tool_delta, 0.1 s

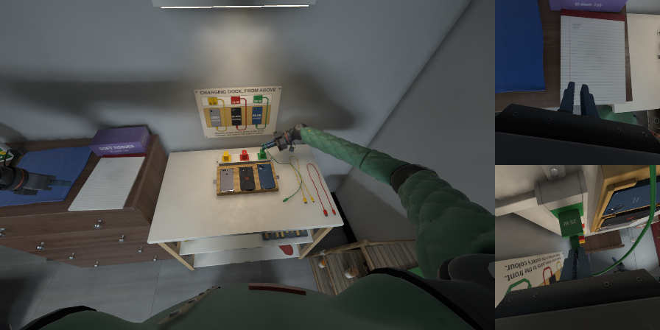R 95 704 719, -89 45 -8, 9 0 -100, 6. L -666 544 365, 8 88 47, 99 -1 -16, 13. Base. Head -6 50. Camera 1612, 0 77 64, 100 0 0

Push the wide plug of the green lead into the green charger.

R507501503500502501502 L501500500 B500500500
